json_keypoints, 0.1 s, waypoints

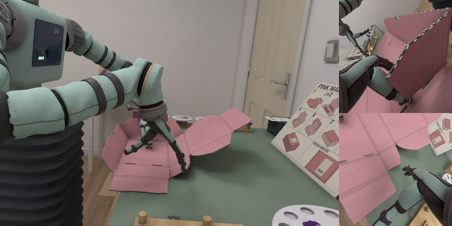R 450 -241 869, -32 -11 -94, 88 32 -34, 81, tips 15 -26 95, 22 118 83, 3 122 91. L 420 61 814, 26 -2 -97, 0 100 -2, 72, tips 12 3 104, 17 -81 105, 3 -80 105. Base. Camera 480 -812 1117, 1 98 -21, 100 1 8
{"right": {"points": [488.7, -226.8, 981.4, 405.4, -256.6, 886.0, 494.3, -224.6, 851.4], "thumb": [14.9, -26.0, 95.3], "index": [21.9, 118.5, 83.0], "middle": [3.3, 122.0, 91.3]}, "left": {"points": [389.2, 63.0, 930.3, 420.1, 106.5, 813.4, 419.8, 14.9, 815.1], "thumb": [12.4, 3.4, 104.0], "index": [17.3, -81.3, 105.0], "middle": [3.2, -80.4, 105.2]}, "base": [0.0, 0.0, 0.000]}

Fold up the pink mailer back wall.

{"right": {"points": [490.5, -226.0, 980.7, 407.6, -257.0, 885.3, 496.2, -224.2, 850.7], "thumb": [15.2, -26.3, 96.3], "index": [21.9, 118.5, 82.9], "middle": [3.3, 126.1, 88.0]}, "left": {"points": [390.2, 65.0, 919.8, 420.2, 103.9, 803.8, 421.9, 26.8, 804.0], "thumb": [25.4, 0.4, 105.0], "index": [17.4, -63.3, 107.0], "middle": [3.2, -80.9, 105.2]}, "base": [-0.1, 0.0, 0.000]}
